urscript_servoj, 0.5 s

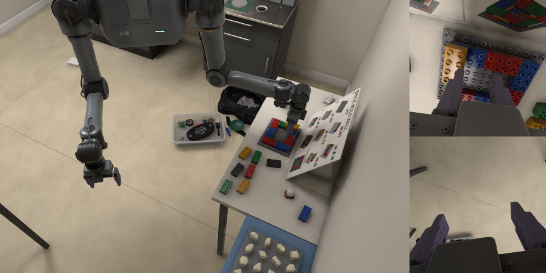R joints 7 0 -6 94 2 -101 4, 468 -206 119, 0 0 -100, 0 -100 0, 94. L joints 1 3 64 92 0 -95 -6, 219 616 74, 0 0 -100, 85 -53 0, 40. Torso joints 659. Base. Camera 1117 143 1193, -62 5 -79, 9 100 -1
servoj([0.1156, -0.0056, -0.1043, 1.6476, 0.0311, -1.7635, 0.0737]) # right
rq_move(0) # right
servoj([0.0230, 0.0463, 1.1195, 1.5986, 0.0057, -1.6506, -0.1080]) # left
rq_move(146) # left
set_torso([0.659])
set_base([0.000, 0.000, 0.0000])

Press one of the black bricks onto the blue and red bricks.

servoj([0.0226, 0.0518, 0.7609, 1.6113, 0.1884, -1.6643, 0.2650]) # left
set_base([0.000, 0.000, 0.0004])
